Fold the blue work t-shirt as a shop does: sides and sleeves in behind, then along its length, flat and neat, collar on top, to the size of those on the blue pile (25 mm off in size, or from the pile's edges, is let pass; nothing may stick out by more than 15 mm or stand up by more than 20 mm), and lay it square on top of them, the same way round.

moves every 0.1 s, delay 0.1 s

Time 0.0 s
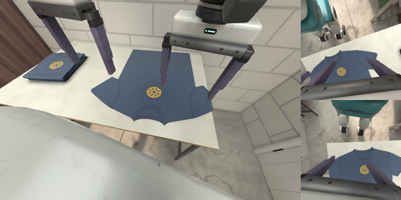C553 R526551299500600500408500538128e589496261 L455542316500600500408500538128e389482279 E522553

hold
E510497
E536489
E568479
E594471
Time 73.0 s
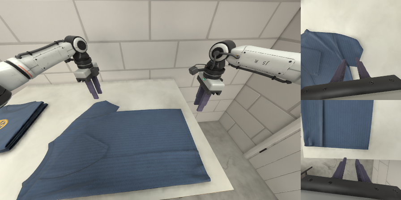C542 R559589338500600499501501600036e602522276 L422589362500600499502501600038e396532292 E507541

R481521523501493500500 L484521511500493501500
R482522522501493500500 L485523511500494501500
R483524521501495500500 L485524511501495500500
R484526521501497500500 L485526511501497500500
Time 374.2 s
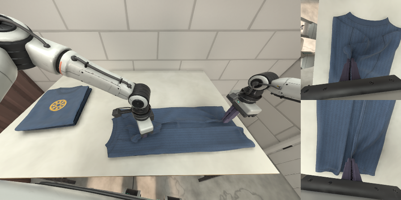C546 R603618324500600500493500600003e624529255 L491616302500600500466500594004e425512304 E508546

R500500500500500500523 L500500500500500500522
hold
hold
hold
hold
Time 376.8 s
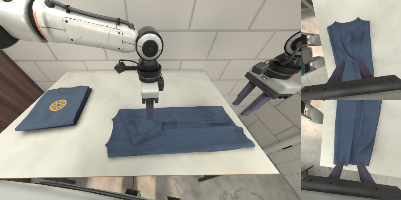C546 R597581316500600500497500600049e626515247 L499581313501600500496500600048e426501300 E508546

hold
hold
L500500500
hold
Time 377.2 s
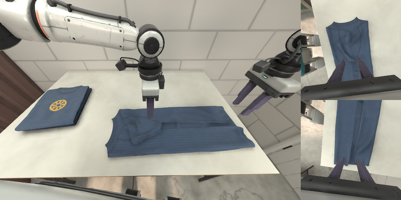C546 R597581316500600500497500600049e626515247 L499581313501600500497500600051e426501300 E508546

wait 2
B500500498
B500500494
B500500488
B500500481
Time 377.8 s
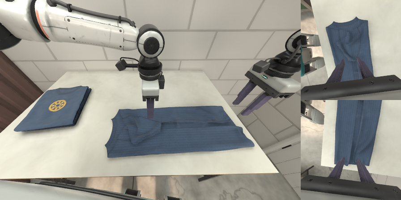C546 R597581316500600500497500600049e626515246 L499581313501600500497500600051e427501300 E508546

B500500474
B500500468
L501500500 B500500462
R501500499 B500500456
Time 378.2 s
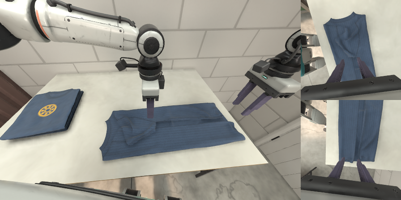C546 R597581316500600500497500600049e627515245 L499581313501600500497500600051e428501301 E508546

B500500450
B500500445
B500500440
B500500436
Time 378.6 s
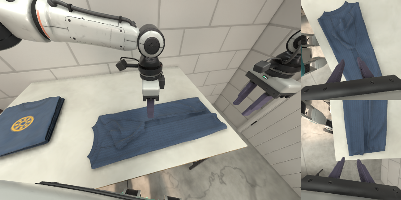C546 R597581316499600500497500600049e627516243 L499581313500600500497500600051e428501301 E508546

R500500500500501500500 B500500432
B500500428
L501500500 B500500424
R501500499 B500500422
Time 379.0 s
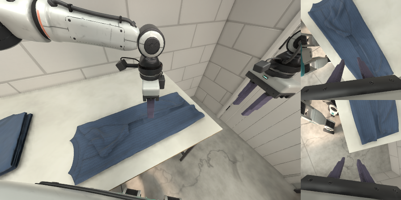C546 R597581316499600500498500600049e627516242 L499581313500600500497500600051e429501302 E508546

B500500420
B500500418
B500500417
B500500416
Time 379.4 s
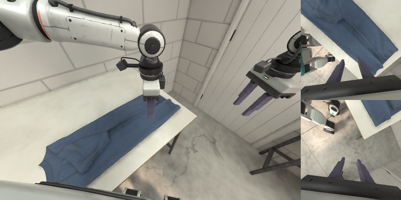C546 R597581316499600500498500600049e627516242 L500582313500600500497500600051e429501302 E508546

B500500416
B500500417
B500500418
B500500419
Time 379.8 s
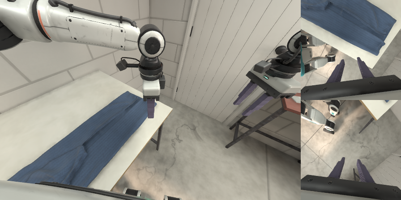C546 R597581316499600500498500600049e627516242 L500582313500600500497500600051e429501302 E508546

B500500421
B500500423
B500500426
B500500430
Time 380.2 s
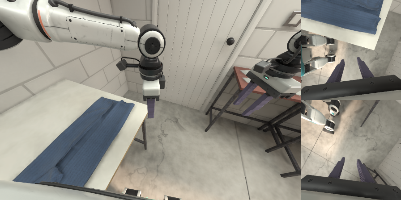C546 R597581316499600500498500600049e627516242 L500582313500600500497500600051e429501302 E508546

B500500434
R499500500 B500500438
B500500443
B500500448
